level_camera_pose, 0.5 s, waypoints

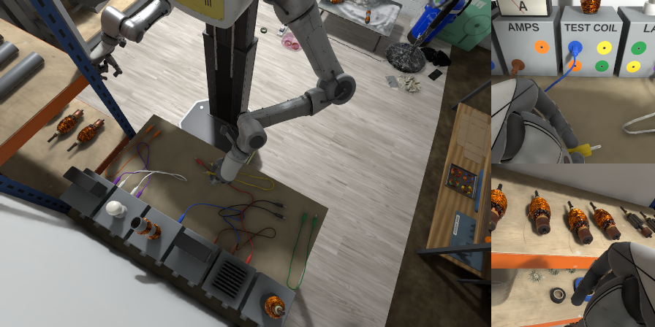R -509 873 756, 9 98 -19, -90 0 -44, 13, tips 16 30 122, 18 72 124, 7 47 80, -11 44 71. L -57 866 327, -51 84 17, 18 -9 98, 0, tips 18 -40 123, 19 -62 124, 7 -49 68, -11 -46 60. Base. Camera 1720, 7 92 39, 100 -8 0
R373718439509598481410500456013t500500500i500500500m500500500r500500500 L486716332449584517518491598000t500500500i500500500m500500500r500500500 B500500500

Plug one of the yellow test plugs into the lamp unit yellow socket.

R373718439509598481410500456014t500499500m500500499r500500498 L467708326448584488464491593000t502479491i504519489r500501501 B500501500
